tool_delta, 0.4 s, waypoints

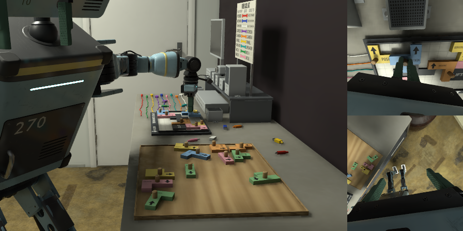R -227 30 636, 0 100 0, -55 0 -83, 110. L 80 393 1692, 0 100 0, -19 0 -98, 12. Base. Camera 444, 0 24 97, 100 0 0

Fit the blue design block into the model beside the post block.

L500500511500500500488
